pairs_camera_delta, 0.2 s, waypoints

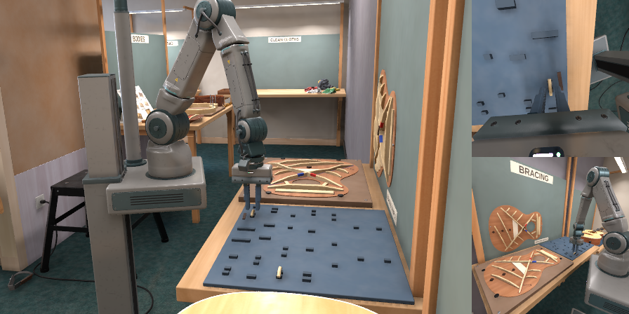R 49 141 1263, 2 97 25, -98 -3 21, 18. Base. Camera 482, -3 -97 -24

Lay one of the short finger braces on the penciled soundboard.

position x=-1 y=+8 z=+2 rotation rx=-0.1 ry=+0.0 rz=-0.1
